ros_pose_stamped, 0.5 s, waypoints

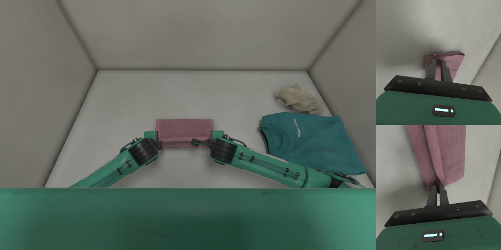R 458 -115 859, 58 0 -82, 82 0 58, 8. L 454 145 861, 58 1 -81, 81 0 58, 13. Base. Head 0 57. Camera 123 0 1518, 54 0 -84, 0 -100 0
right_pose: {position: {x: 0.4577, y: -0.1149, z: 0.8595}, orientation: {x: 0.674, y: 0.674, z: 0.214, w: 0.214}}
right_gripper: {position: 0.0076}
left_pose: {position: {x: 0.4538, y: 0.1453, z: 0.8614}, orientation: {x: 0.673, y: 0.674, z: 0.217, w: 0.214}}
left_gripper: {position: 0.0133}
base: {forward: 0.0000, left: 0.0000, turn_left: 0.000}
head: {pan: 0.002, tilt: 0.999}

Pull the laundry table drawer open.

right_pose: {position: {x: 0.4557, y: -0.1149, z: 0.8655}, orientation: {x: 0.677, y: 0.677, z: 0.205, w: 0.205}}
right_gripper: {position: 0.0283}
left_pose: {position: {x: 0.4518, y: 0.1453, z: 0.8674}, orientation: {x: 0.675, y: 0.678, z: 0.208, w: 0.204}}
left_gripper: {position: 0.0283}
base: {forward: -0.0001, left: 0.0007, turn_left: 0.001}
head: {pan: 0.002, tilt: 0.997}
